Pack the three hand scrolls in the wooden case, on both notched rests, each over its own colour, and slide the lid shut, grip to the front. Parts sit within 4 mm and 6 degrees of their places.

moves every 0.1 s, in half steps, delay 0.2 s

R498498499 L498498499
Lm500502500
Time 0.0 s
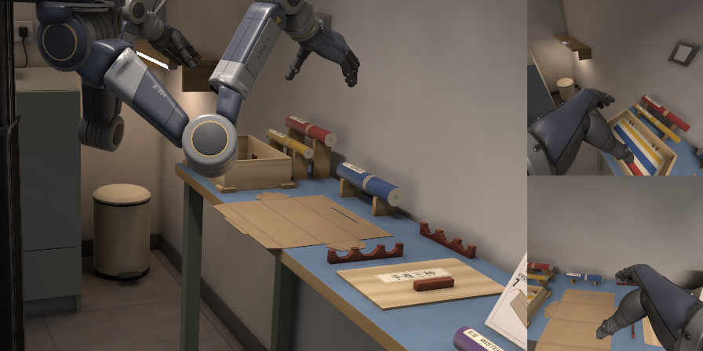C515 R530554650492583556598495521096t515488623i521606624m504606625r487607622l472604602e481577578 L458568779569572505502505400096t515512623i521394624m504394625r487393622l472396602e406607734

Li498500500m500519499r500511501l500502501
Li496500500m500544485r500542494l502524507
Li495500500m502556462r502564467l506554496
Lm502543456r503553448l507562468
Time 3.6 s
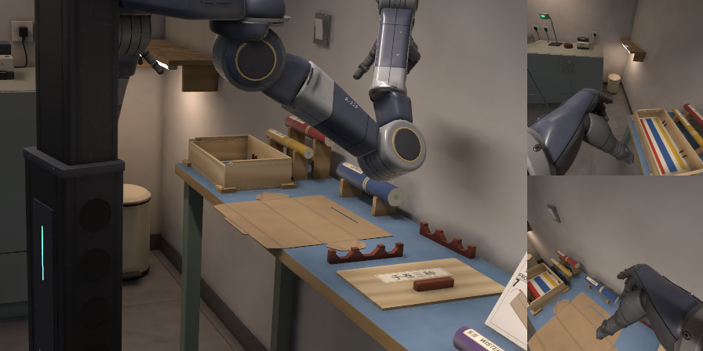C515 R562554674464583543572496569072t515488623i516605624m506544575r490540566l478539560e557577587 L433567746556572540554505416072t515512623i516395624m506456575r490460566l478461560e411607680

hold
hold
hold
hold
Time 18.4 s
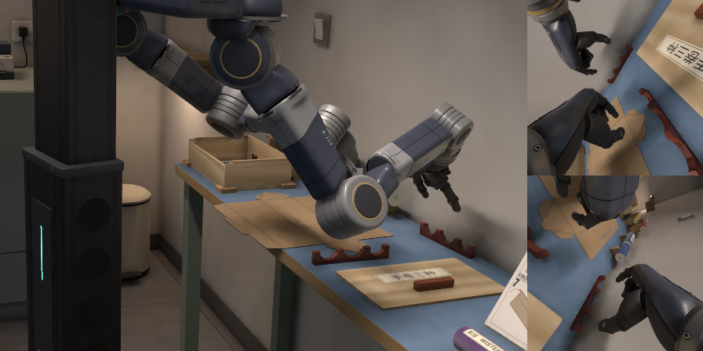C515 R597616652547585525453500588058t515498624i515596625m506544574r490540566l478539559e540596564 L552624646483591537409500458010t515471624i515435625m506456574r490460566l479461559e487581677

Li501505500
Lt500497500i501505500
Lt500497500i501505500
Lt500497500i500505500
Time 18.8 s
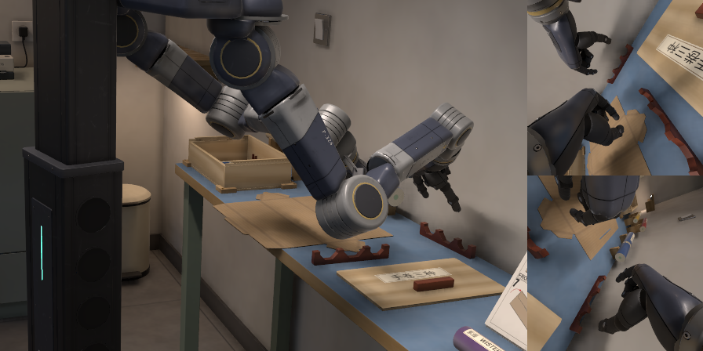C515 R597616653547585525453500588058t515498624i515596625m506544574r490540566l478539559e540596565 L552624647483591537409500457003t515466624i516441626m506456574r490460566l479461559e487581678

Lt500497500i500505500
Li500504500
L496498500496500498500t500509500i499488499
L494498498491500496500t500519500i499478499
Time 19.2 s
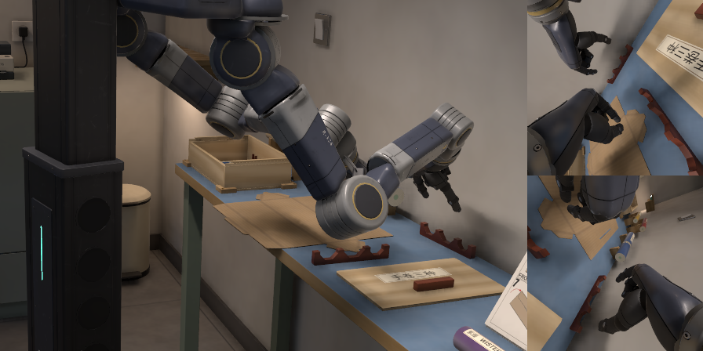C515 R597616653547585525453500588058t515498624i515596625m506544574r490540566l478539559e540596565 L552624647483591537409500457000t515463624i516446626m506456574r490460566l479461559e487581678

L495500496484502491500t500526500i499471499
L493500495477502488500t499528500i499471500
L491500494470502488500t500524500i500476500
L492498493469502485500t500516500i500485500
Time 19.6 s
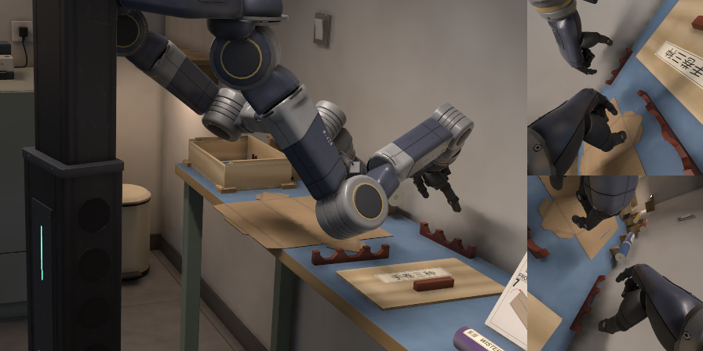C515 R597616653547585525453500588058t515498624i515596625m506544574r490540566l478539559e540596565 L552624646487595528409500458028t515483624i515423625m506456574r490460566l479461559e484583680

L492500493469502485500
L492500493469504485500
L493500491469504485500e453526520
L492500493468502487500e452526517
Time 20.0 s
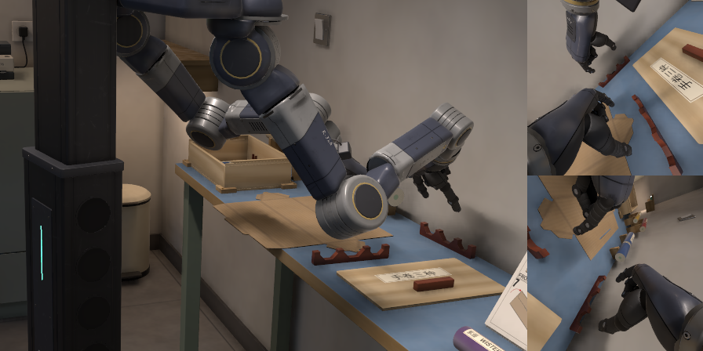C515 R597616653547585525453500588058t515498624i515596625m506544574r490540566l478539559e540596565 L551624643497600505408500460058t515503624i515404625m506456574r490460566l479461559e476589685

L492502493468502487500e449528509
L492502493469502485500
L492502493471502486500
L494502493476502490500
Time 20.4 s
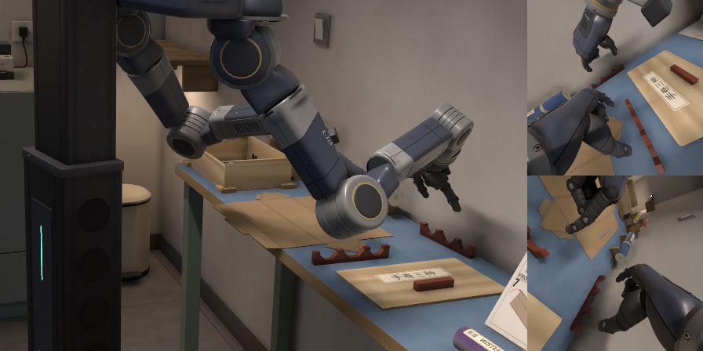C515 R597616653547585525453500588058t515498624i515596625m506544574r490540566l478539559e540596565 L550624640507598481408499462058t515503624i515404625m506456574r490460566l479461559e465595689

L495500496481502492500
L495500496488502493500
L496500498493500495500
hold
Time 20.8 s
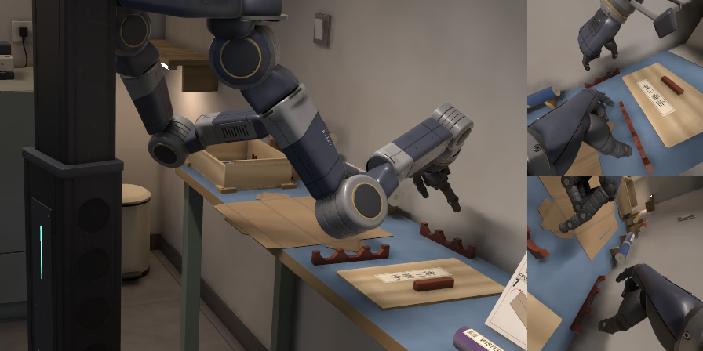C515 R597616653547585525453500588058t515498624i515596625m506544574r490540566l478539559e540596565 L550625638514592464407500463058t515503624i515404625m506456574r490460566l479461559e455601688

L498500499
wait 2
L498500499
R498506504 L499506497
R501516507 L500516494
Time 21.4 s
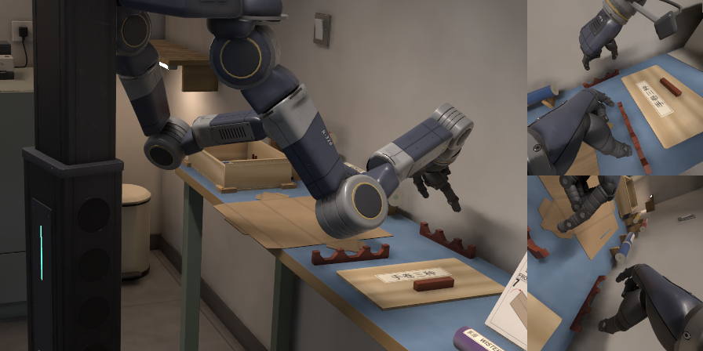C515 R597616653547585525453500588058t515498624i515596625m506544574r490540566l478539559e540596565 L550625638515591462407500463058t515503624i515404625m506456574r490460566l479461559e452602687

R506528513 L503528488
R508536516 L504536484500502500500
R508540516 L504538484
R508540516 L504534484e504500495
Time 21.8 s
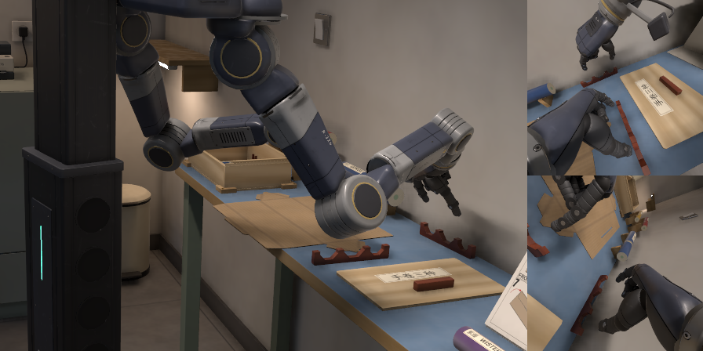C515 R598620654547585525453500588057t515498624i515596625m506544574r490540566l478539559e540596566 L550628637515591462407500463058t515503624i515404625m506456574r490460566l479461559e452602686

R511538515 L503526488e504500500
R514536512 L500516494
R517532511 L499508497
R515528510t500505500i500495500 L498502499t500496500i500504500
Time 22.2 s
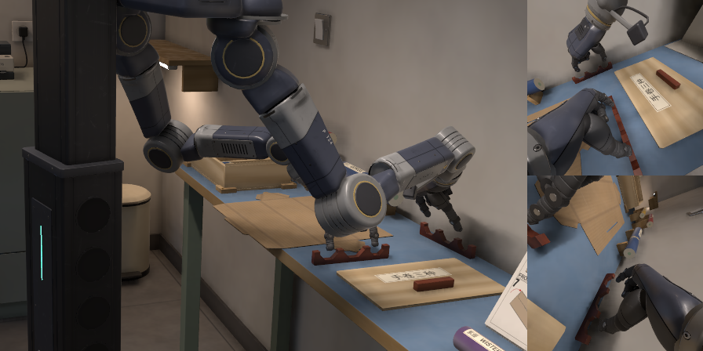C515 R601629658547585525453500588057t515498624i515596625m506544574r490540566l478539559e540596569 L552636633515592462407500464058t515503624i515404625m506456574r490460566l479461559e453603685

R510522506t500506500i500494500 Lt500495500i500505500
R506514502
R501506503t500505500i500494500 Lt500496500i500504500
Rt500505500i500494500 Lt500496500i500504500
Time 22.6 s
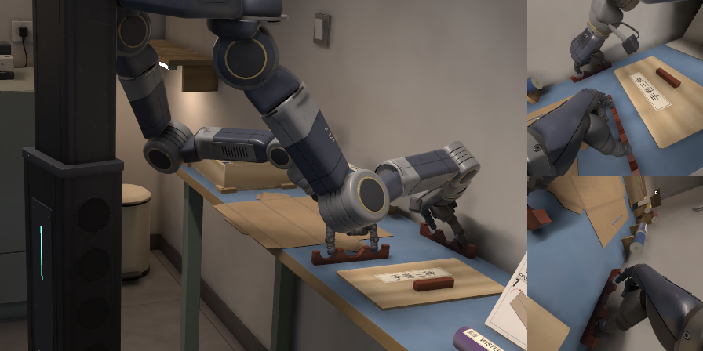C515 R605636660547585525453500588052t515501624i515592625m506544574r490540566l478539559e542596572 L552637633515592462407500464053t515500625i515407626m506456574r490460566l479461559e453603684

Rt500501500i500499500 Lt500496500i500505500
Rt500509500i500492500m500500499r500500499 Lt500499500i500499500
Rt500518500i501483500m500500497r500500497l501500497 Lt500493500i500507500m500500499r500500499l500500499
R498498499t501524499i502477499 Lt500484500i501516500m500500497r500500497l501500497
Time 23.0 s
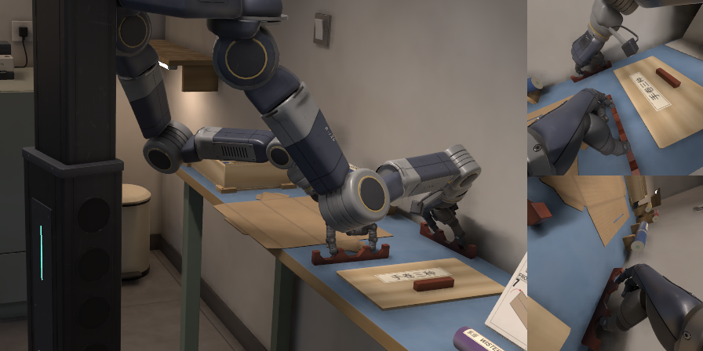C515 R605637660547585525453500588048t515504624i515589625m506544574r490540566l478539559e542595572 L552637633515592462407500464048t515496624i515411625m506456574r490460566l479461559e453603684

Rm500500497r500500497 Lt501478499i502523499
Rt501524498i501476498m500500497r500500497l501501498 Lt501478499m500500497r500500497
Ri501476498m500500497l501501498 Lt501477498i501523498m500500497r500500497l501499497
Rm500500497r500500497l500500498 Lm500500497
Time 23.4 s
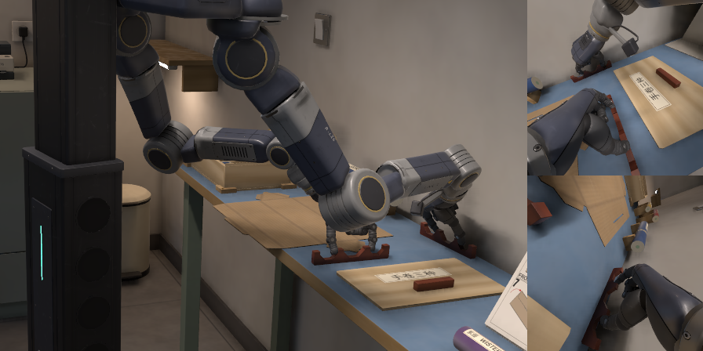C515 R605637660547585525453500588045t515506625i516588625m506544571r490540563l479539557e542595572 L552637633515591462407500464046t515495625i515412626m506456572r490460563l479461557e453603684

Rm500500497r500500497l500500498 Lm500500497r500500497
R497494501 L498494499t502477498m500500497r500499497l500500498
R497484501m500500497r500501497l500501498 L498484499
R496460498500502500500 L497464501m500500497r500499497l500500498
